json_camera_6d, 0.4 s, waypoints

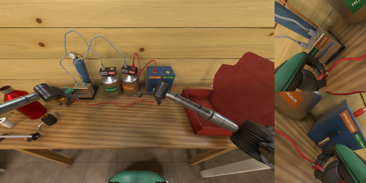R 140 65 597, 24 71 66, 8 -69 72, 13, tips 15 33 124, 24 62 125, 6 61 125, -10 41 58, -21 41 52. L -429 58 604, -26 66 71, 2 74 -68, 13, tips 15 -33 124, 24 -61 126, 7 -61 126, -10 -41 57, -22 -41 52. Base. Head 0 38. Camera 525, 0 -72 -69
{"right": {"position": [0.140, 0.065, 0.597], "rotation": [-0.967, 0.127, 0.221, 0.075, -0.688, 0.722], "gripper": 0.013, "thumb": [0.015, 0.033, 0.124], "index": [0.024, 0.062, 0.125], "middle": [0.006, 0.061, 0.125], "ring": [-0.010, 0.041, 0.058], "little": [-0.021, 0.041, 0.052]}, "left": {"position": [-0.429, 0.058, 0.604], "rotation": [0.965, 0.161, 0.205, 0.021, 0.737, -0.676], "gripper": 0.013, "thumb": [0.015, -0.033, 0.124], "index": [0.024, -0.061, 0.126], "middle": [0.007, -0.061, 0.126], "ring": [-0.010, -0.041, 0.057], "little": [-0.022, -0.041, 0.052]}, "base": [0.000, 0.000, 0.000], "head": [0.001, 0.664]}

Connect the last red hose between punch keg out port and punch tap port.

{"right": {"position": [0.146, 0.041, 0.583], "rotation": [-0.973, -0.034, 0.230, 0.177, -0.748, 0.639], "gripper": 0.000, "thumb": [0.016, 0.051, 0.118], "index": [0.022, 0.052, 0.122], "middle": [0.006, 0.051, 0.121], "ring": [-0.010, 0.043, 0.056], "little": [-0.022, 0.042, 0.051]}, "left": {"position": [-0.414, 0.033, 0.589], "rotation": [0.979, 0.008, 0.203, 0.118, 0.787, -0.605], "gripper": 0.000, "thumb": [0.017, -0.050, 0.119], "index": [0.023, -0.052, 0.123], "middle": [0.006, -0.052, 0.122], "ring": [-0.010, -0.042, 0.056], "little": [-0.022, -0.042, 0.050]}, "base": [0.000, 0.000, 0.000], "head": [0.001, 0.663]}
